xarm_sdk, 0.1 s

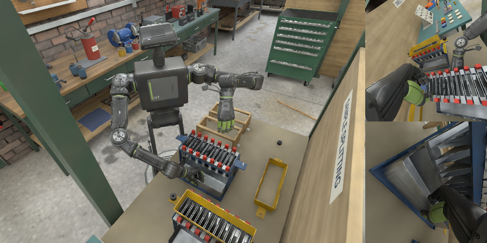R 484 93 30, 37 31 -88, -68 74 -2, 0, tips 14 36 125, 20 49 125, 4 50 124, -13 50 122, -28 50 109. L 402 233 339, 0 0 -100, -94 34 0, 26, tips 15 -26 124, 21 -67 125, 4 -67 125, -13 -68 121, -27 -70 109. Base. Camera 1070 -65 1024, -74 12 -67, 21 98 -5
right.set_servo_cartesian([484.3, 93.2, 30.4, -178.6, 28.8, -136.7])
right.set_gripper_position(0)
right.move_thumb(14.4, 36.1, 124.8)
right.move_index(20.2, 49.3, 124.9)
right.move_middle(3.9, 49.6, 123.9)
right.move_ring(-12.8, 50.1, 122.0)
right.move_little(-28.0, 49.6, 109.3)
left.set_servo_cartesian([401.8, 233.0, 338.6, 179.9, -0.3, -109.6])
left.set_gripper_position(231)
left.move_thumb(15.0, -26.3, 124.3)
left.move_index(20.7, -67.3, 125.3)
left.move_middle(4.4, -67.5, 125.1)
left.move_ring(-12.5, -68.0, 121.4)
left.move_little(-27.1, -70.0, 108.8)
base.move(0.0, 0.0, 0.0)

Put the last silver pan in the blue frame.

right.set_servo_cartesian([481.8, 93.4, 30.1, -178.9, 28.7, -136.9])
right.move_thumb(15.1, 54.0, 119.0)
right.move_index(20.1, 44.1, 122.8)
right.move_middle(4.5, 43.5, 120.4)
right.move_ring(-12.7, 48.2, 121.5)
right.move_little(-28.0, 49.0, 108.7)
left.set_servo_cartesian([401.6, 233.2, 338.5, 179.9, -0.3, -109.6])
left.set_gripper_position(235)
left.move_thumb(15.3, -25.8, 124.4)
left.move_index(20.7, -67.8, 125.3)
left.move_ring(-12.3, -67.1, 122.0)
left.move_little(-27.1, -70.2, 108.9)
base.move(-0.1, 0.0, 0.0)
